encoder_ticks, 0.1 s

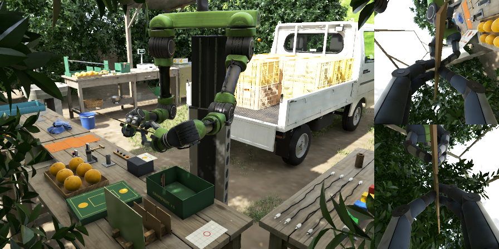R joints -2 -10 115 34 -33 -58, 597 -101 1234, 74 54 41, -55 14 82, 0, tips 0 -7 145, 12 8 146, -12 7 146. L joints -2 37 62 62 -97 -117, 614 -19 1229, -44 -89 10, 41 -29 -86, 2, tips 0 11 144, 12 -9 146, -12 -9 146. Torso joints 783. Base. Camera 1523 578 1590, -87 -39 -30, -41 91 -1
2031,1931,3361,2434,1675,1392,0,0,-7,145,12,8,146,-12,7,146,2026,2472,2759,2752,941,713,2,0,11,144,12,-9,146,-12,-9,146,783,0,0,2048

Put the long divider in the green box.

2030,1931,3361,2433,1675,1393,0,0,12,134,12,-8,139,-12,-9,139,2026,2472,2759,2752,941,713,22,0,24,145,12,-22,146,-12,-22,146,783,0,0,2048
